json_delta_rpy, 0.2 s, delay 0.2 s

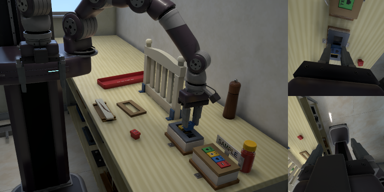R 349 23 264, 0 0 -100, 0 -100 0, 94. L 431 490 96, -1 0 -100, 0 -100 0, 33. Base. Camera 1109 -11 568, -82 38 -42, 40 91 5

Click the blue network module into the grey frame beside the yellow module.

{"left": {"position": {"x": 0.0, "y": 0.1, "z": -7.9}, "grip": 0.00}}
